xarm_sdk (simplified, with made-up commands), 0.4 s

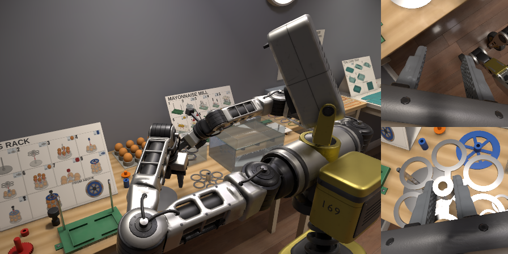R 506 144 1088, 64 33 -70, 46 -89 0, 24. L 325 291 1093, 23 -26 -94, -75 -67 0, 48. Base. Camera -317 683 1617, 74 -53 -41, -58 -81 0
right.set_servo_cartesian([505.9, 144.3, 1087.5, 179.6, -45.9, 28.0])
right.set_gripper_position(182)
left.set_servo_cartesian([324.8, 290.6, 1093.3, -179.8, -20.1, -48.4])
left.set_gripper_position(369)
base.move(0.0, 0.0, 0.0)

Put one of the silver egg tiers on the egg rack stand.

right.set_servo_cartesian([508.1, 170.8, 1087.0, 179.6, -46.3, 30.7])
right.set_gripper_position(1)
left.set_servo_cartesian([324.5, 290.5, 1093.2, -179.9, -20.2, -48.5])
